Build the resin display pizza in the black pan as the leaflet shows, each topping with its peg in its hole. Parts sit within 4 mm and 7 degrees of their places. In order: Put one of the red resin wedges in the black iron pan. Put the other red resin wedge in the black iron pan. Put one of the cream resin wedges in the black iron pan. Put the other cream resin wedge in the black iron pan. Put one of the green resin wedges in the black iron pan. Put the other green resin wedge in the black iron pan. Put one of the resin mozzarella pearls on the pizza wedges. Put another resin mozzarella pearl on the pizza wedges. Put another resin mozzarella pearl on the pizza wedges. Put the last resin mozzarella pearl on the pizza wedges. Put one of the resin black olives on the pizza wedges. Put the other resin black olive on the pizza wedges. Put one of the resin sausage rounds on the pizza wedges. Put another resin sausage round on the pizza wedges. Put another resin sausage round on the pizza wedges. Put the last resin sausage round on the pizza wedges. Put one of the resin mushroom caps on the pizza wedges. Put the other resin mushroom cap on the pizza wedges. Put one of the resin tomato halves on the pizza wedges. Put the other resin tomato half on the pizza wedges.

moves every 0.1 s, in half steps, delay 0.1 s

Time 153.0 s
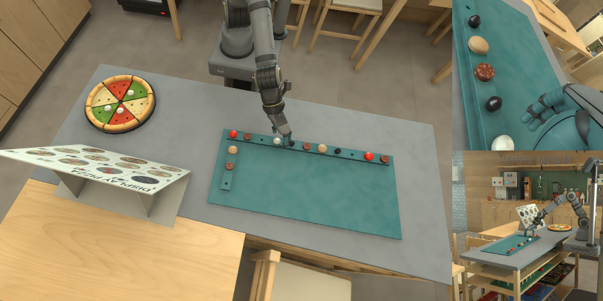C566 R547678340500600499544500410041t513513605i517566605m504566605e518588427

hold
hold
R498514499502500501500t500503500i500498500m500497500
R498528499t500506500i500495500m500495500
R498534499
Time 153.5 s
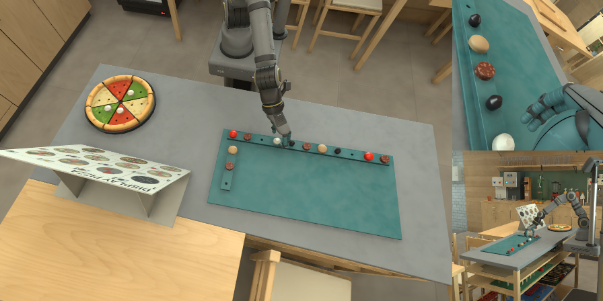C566 R546679341500600500544500410039t513514605i517565605m504565605e518588427

R498532499t500505500i500496500m500495500
R498526499t500505500i500496500m500495500
R500520500t500505500i500496500m500495500
Rt500505500i500496500m500495500
Rt500505500i500496500m500495500
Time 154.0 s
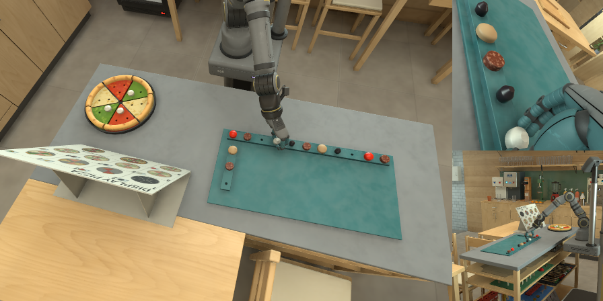C566 R546685340500600500544500410022t513522605i517557605m504556605e517590423

Rt500502500i500496500m500495500
Rt500500499i500501500m500495500
Rt500505499i500499500m500499500
Rt500511497i500496499m500499499
R498494501t501514496i500493498m500498498
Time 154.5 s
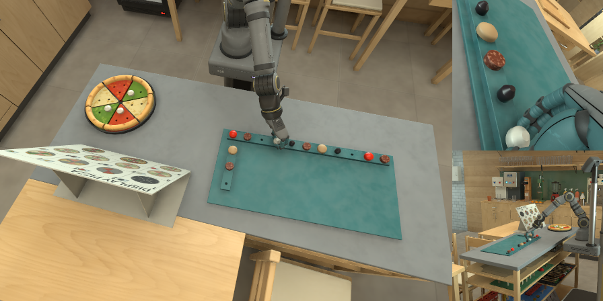C566 R546685341500600500544500410019t513523605i517556605m504553606e517590423

R498482499t500511498i500495499m500498499
R493464502t501510498i500494499m500496499
R481450507500502500500
R454448516500506500500i500493498m500496498
R419460529500508500500t501510497
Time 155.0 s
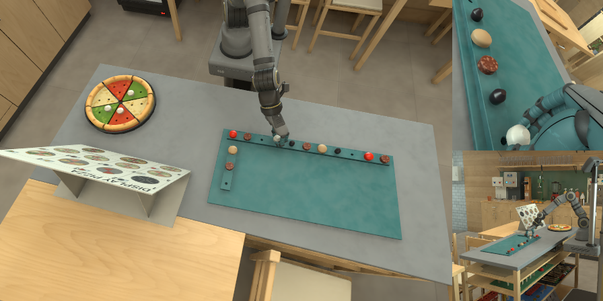C566 R545679341500600500544500410018t513525605i518557606m503554606e517588426

R389474539500510500500
R373488544500512500500t501511497i499493498
R368494547500514500500t501512497i499492498
R367498549502514501500t501513496m500496499
R365500548502514501500i500491498
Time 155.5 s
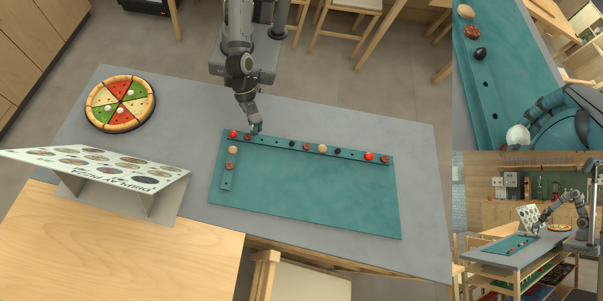C566 R519675351500600500535500406018t513525605i517556605m503553605e510583438

R365500548502512501500
R365500548500512500500
R365500548500514500500
R367500549500514500500
R366500547500514500500
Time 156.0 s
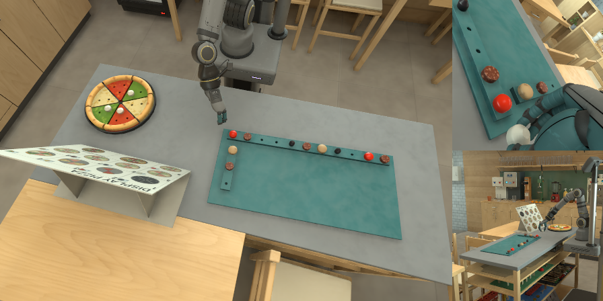C566 R494675360500600500527500404017t513525604i518557605m503553605e508582443

R366500547500514500500
R366500547502514501500
R367500549502514501500
R367500549502512501500e469510478
R367500549500512500500
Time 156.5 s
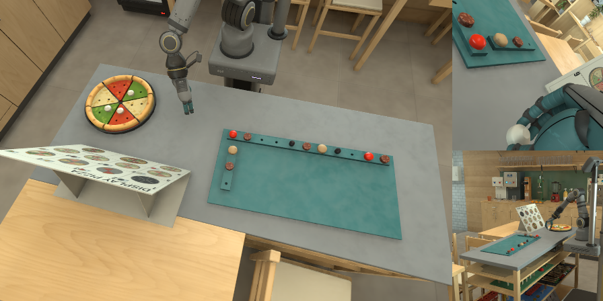C566 R467675370500600500518500402017t513525604i518557606m503553605e503583443

R365500548500512500500
R365502548499514502500
R365500548501514502500
R367500549502514501500
R368500547500514500500
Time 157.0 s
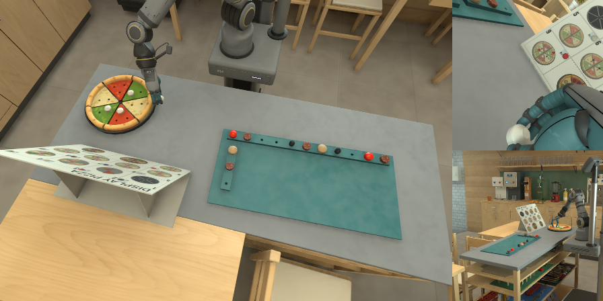C566 R436675382500600500508500400017t513525604i518557606m503553605e491588437

R367500549500514500500
R368500547499514502500
R368502547499514502500
R370506548499514502500
R381514543499512502500
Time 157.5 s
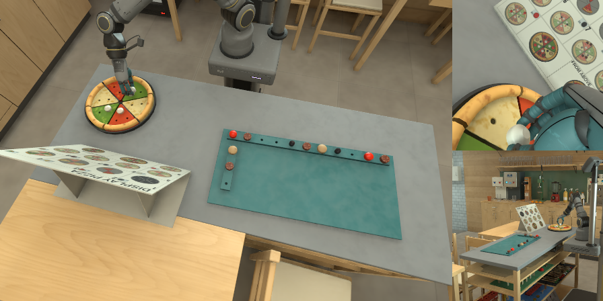C566 R411675391500600500499500400017t513525604i518557606m503553605e479595434

R405524535499510502500
R435526523
hold
R486508504
hold
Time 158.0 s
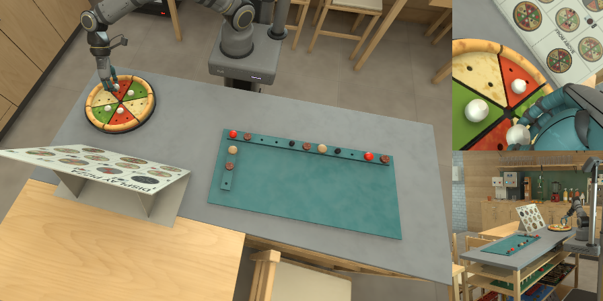C566 R395679397500600500494500400017t513525604i518557606m503553605e467605434

hold
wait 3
R502498499t501512497i499490497
hold
hold
hold
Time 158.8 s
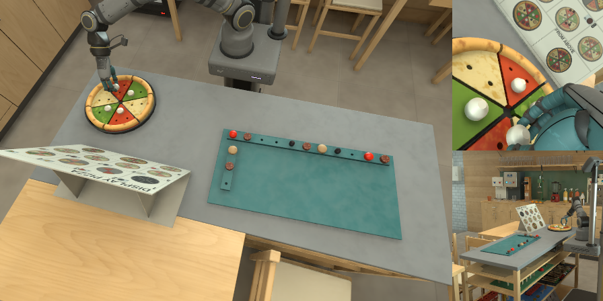C566 R395679397500600500494500400017t513525605i518556605m503553605e467605434

R501512498
R501524498
R500530500501502498500
R500526500
R502522501
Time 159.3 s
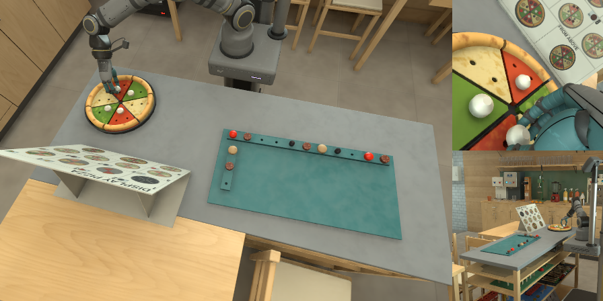C566 R395683397500600500493500400017t513525605i518556605m503553605e466607434

R502520501
R500514500
hold
R501502498
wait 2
R501500498t501510497i499493498m501497499
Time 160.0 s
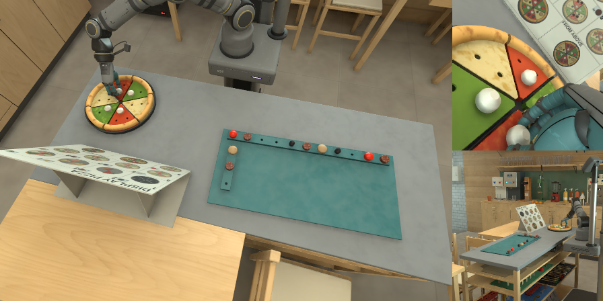C566 R396685397500600500493500400018t513524605i517556605m503553605e465608433

Rt500503499i500498499m500499499
R500498500t500499500i500501500m500501500
R500496500t500499500i500502500m500502500
R500490500t500498500i500502500m500502500
R500480500t500498500i500502500m500503500
R501464498t500494500i500505500m500506500
R503454497t500494500i500505500m500507500
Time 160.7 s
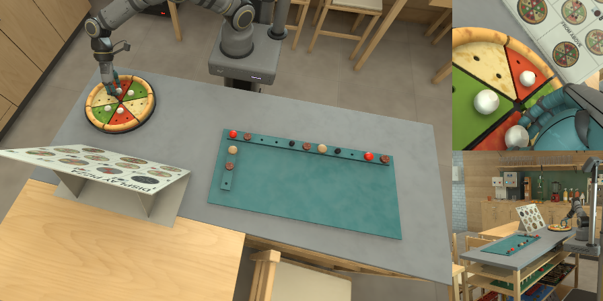C566 R396684397500600500493500400023t513522605i517559605m503556605e466606434

R522454488i500503500
R547460474e545462490
R579474456
R604486443
R618494436
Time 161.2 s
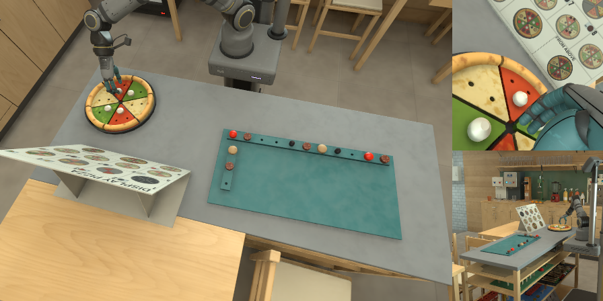C566 R404676392500600500493500400034t512516605i517563605m503562605e475598432

R625498434
R627500437
R628500437
R630500440
R630500440
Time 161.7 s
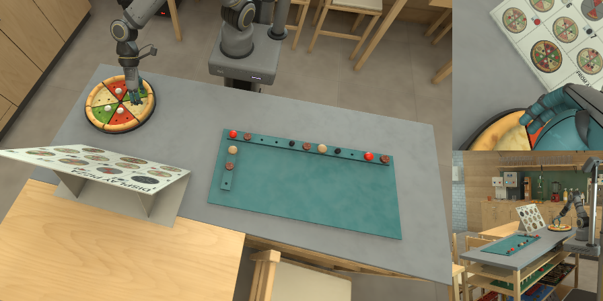C566 R427675380500600500493500400034t512516605i517563605m503562605e488590434

R629500442
R631500444
R631500444
R632500447
R632498447500498500500
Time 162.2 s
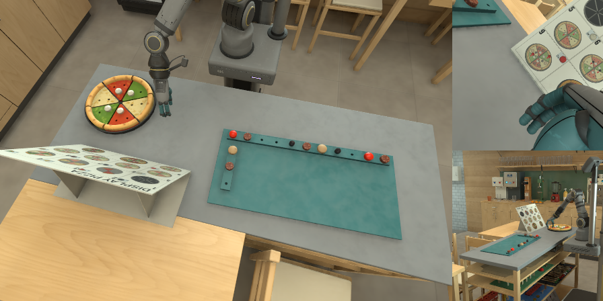C566 R454676368500600500493500400034t512516605i517563605m503562605e500585438

R633498449
R633498451
R634500453
R634500455
R634498455
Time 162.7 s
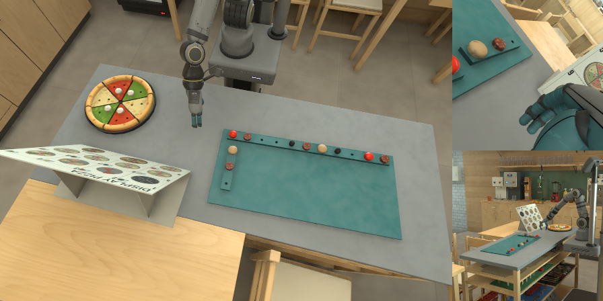C566 R482676357500600500493500400034t512516605i517563605m503562605e507583441

R636498456
R637498458
R638498461
R638498463
R639498465
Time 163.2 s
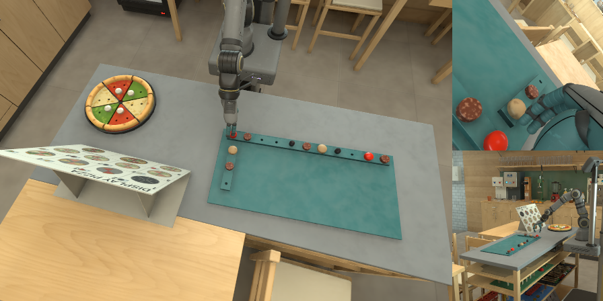C566 R512676347500600500494500400034t512516605i517563605m503562605e517584437

R639500465
R639498467e581522480
R640498470
R639498472
R639500474
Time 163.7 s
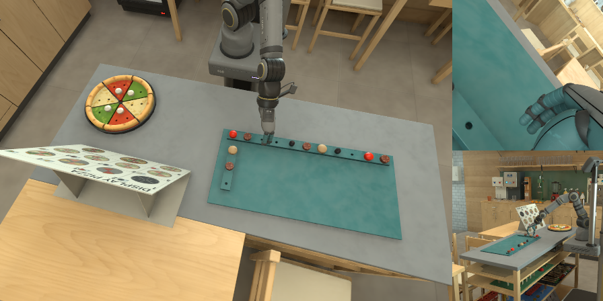C566 R541675340500600501493501400034t512516605i517563605m503562605e533589432

R638500475
R640500478
R641500480
R641500480
R640500482
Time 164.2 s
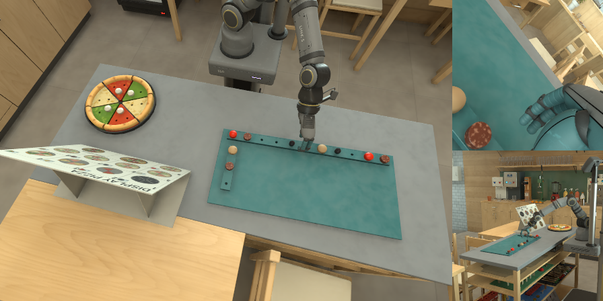C566 R568675335499600500493500400034t512516605i517563605m503562605e545596429

R634502484
R616510488
R592514491
R556514495
hold
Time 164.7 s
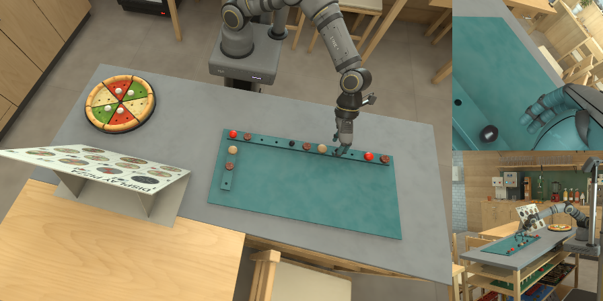C566 R595677331499600500493500400034t512516605i517563605m503562605e557611423

hold
R500500500
hold
hold
R498512499t500507500i500496500m500495500
R498526499
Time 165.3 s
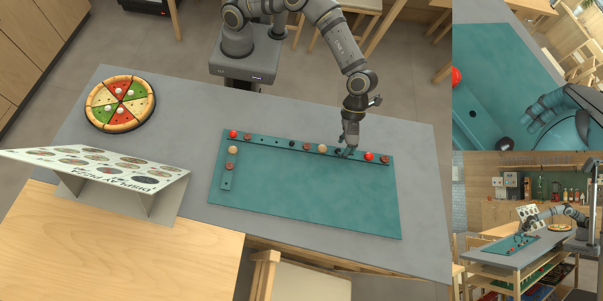C566 R598678331500600500493500400034t512516605i517563605m503562605e558612423

R498534499t500507499i500495500
R498532499t500506499i500495500m500495500
R498526499t500505500i500496500m500495500
R498518499t500503500i500495500
R498510499t500503500i500495500m500495500
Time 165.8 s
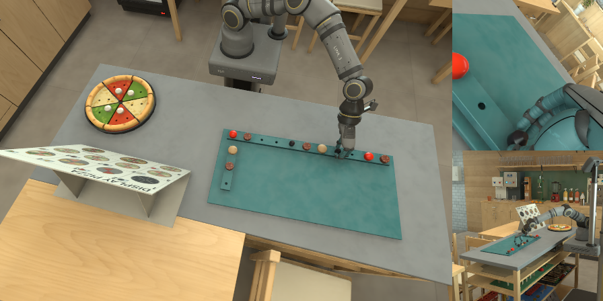C566 R598685331500600500493500400016t513526605i517555605m503554605e559614422

Rt500499500i500495500m500495500
Ri500499500m500495500
Rt500501500i500499500m500499500
Rt501507498i500497499
Rt501512497i500494498m501499499
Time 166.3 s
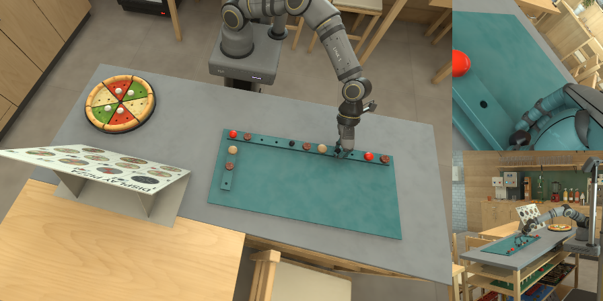C566 R597685331500600500493500400014t513524605i517552606m503550605e559614422

hold
Ri500494498m500497498
R498500501
Ri499493498m500497499
Rt501510497
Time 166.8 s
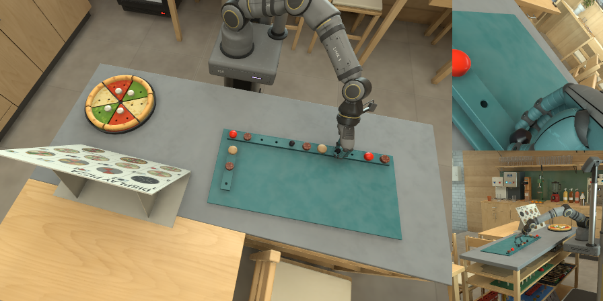C566 R597685331500600500493500400012t513527604i518552605m503550605e559614422

hold
R496500499
Rt501511497
Ri500492498
R498494499
R498482499m500496498
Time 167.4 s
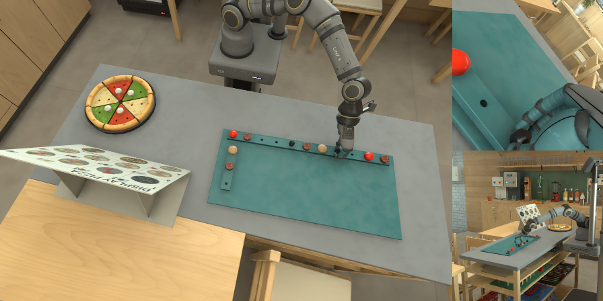C566 R597685331500600500493500400012t513527604i518552605m503550605e559614422

R491464502t501512496i500491497
R477448506
R449446512
R412456523
R381474530
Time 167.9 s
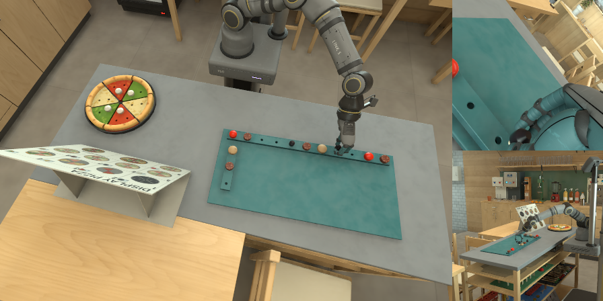C566 R594678332500600500493500400012t513527604i518551605m503550605e557609424

R363488535
R358496538
R356498537
R355500539
R353500539
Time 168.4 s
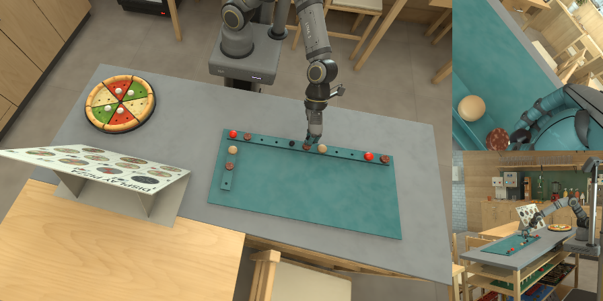C566 R568675339500600499494499400011t513527604i519551605m503550605e544594432

R356500537
R356500537
R356500537
R356500537
R356500537
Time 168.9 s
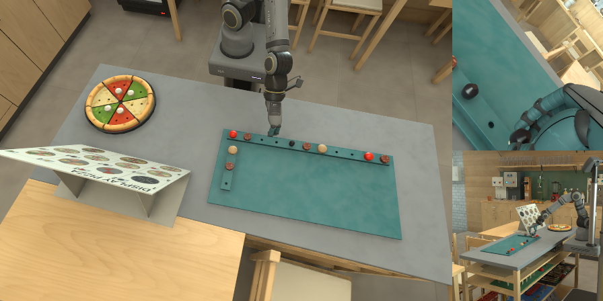C566 R535675348500600500494500400011t513527604i519551605m503550605e524584439

R356498537
R356498537
R354498537
R355500535
R355500535
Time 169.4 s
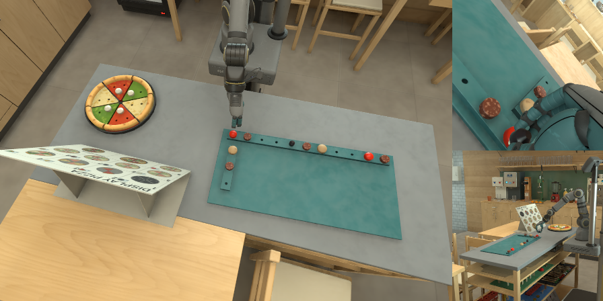C566 R505675356500600500493500400011t513527604i519551605m503550605e512582445

R355500535
R355500535
R355500535
R356500537
R356500537
